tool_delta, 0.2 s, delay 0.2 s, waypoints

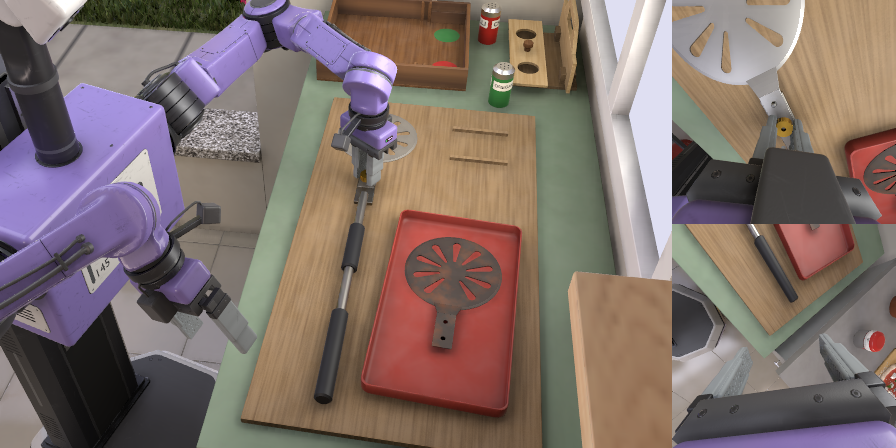R -158 783 589, 42 90 -7, 76 -40 -51, 94. L 50 928 1057, 0 100 0, 71 0 -70, 22. Camera 969, -1 71 71, 100 1 0

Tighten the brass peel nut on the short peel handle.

R500500500500500500500 L500500499500500562509
